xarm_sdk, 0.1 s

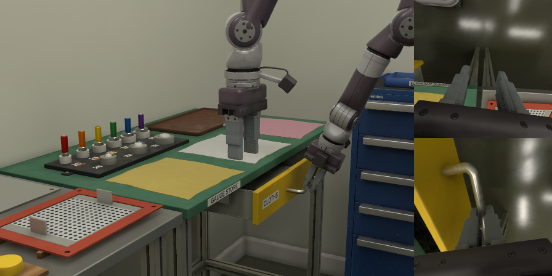R 458 -99 762, 39 1 -92, -92 -1 -39, 12. L 410 411 989, -1 -1 -100, 11 99 -1, 44. Base. Camera -58 1333 1262, 50 -84 -23, -86 -51 -1
right.set_servo_cartesian([457.5, -99.0, 761.9, -157.0, 0.1, -89.5])
right.set_gripper_position(107)
left.set_servo_cartesian([409.5, 411.1, 989.4, -179.4, -0.4, 173.7])
left.set_gripper_position(400)
base.move(0.0, 0.0, 0.0)

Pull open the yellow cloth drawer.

right.set_servo_cartesian([450.2, -99.1, 761.0, -157.3, 0.1, -89.5])
right.set_gripper_position(0)
left.set_servo_cartesian([409.3, 411.3, 989.4, -179.5, -0.4, 173.7])
base.move(0.0, 0.1, 0.0)
